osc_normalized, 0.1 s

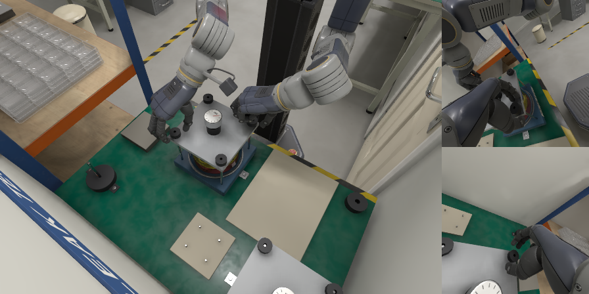R 511 -9 169, 7 -2 -100, 92 -38 7, 40, tips 15 19 125, 24 74 126, 6 74 125, -10 40 66, -21 39 59. L 366 124 161, 0 -8 -100, -12 99 -8, 40, tips 15 -19 124, 24 -74 126, 6 -74 126, -10 -40 64, -22 -40 58. Base. Camera 761 305 691, -44 -32 -84, -56 83 -2

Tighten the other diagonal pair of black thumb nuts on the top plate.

[0.001, -0.007, 0.021, -0.010, 0.000, 0.144, 0.18, 0.000, 0.000, 0.000, 0.000, 0.000, 0.000, 0.000, 0.000, 0.000, 0.000, 0.000, 0.000, 0.000, 0.000, 0.000, 0.000, 0.000, 0.000, 0.000, 0.000, 0.000, 0.18, 0.000, 0.000, 0.000, 0.000, 0.000, 0.000, 0.000, 0.000, 0.000, 0.000, 0.000, 0.000, 0.000, 0.000, 0.000, 0.000, 0.000, 0.000]
